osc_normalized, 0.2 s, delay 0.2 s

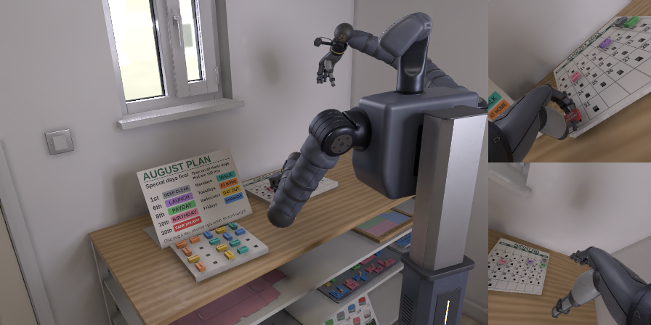R 614 -55 516, 0 0 -100, 100 0 0, 96, tips 15 -12 123, 21 106 124, 4 106 125, -13 107 122, -28 104 102. L 564 181 63, 6 2 -100, -95 -29 -7, 17, tips 15 -30 124, 24 -63 125, 6 -63 125, -10 -43 56, -22 -42 51. Base. Camera -792 725 745, 90 -26 -34, -29 -95 -6

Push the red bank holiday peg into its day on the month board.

[0.000, 0.000, 0.000, 0.000, 0.000, 0.000, -1.00, 0.000, 0.000, 0.000, 0.000, 0.000, 0.000, 0.000, 0.000, 0.000, 0.000, 0.000, 0.000, 0.000, 0.000, 0.000, 0.002, 0.002, -0.029, 0.000, 0.000, 0.000, 0.96, 0.000, 0.009, 0.003, 0.000, 0.000, 0.000, 0.000, 0.000, 0.000, 0.000, 0.000, 0.000, 0.000, 0.000, 0.000, 0.000, 0.000, 0.000]
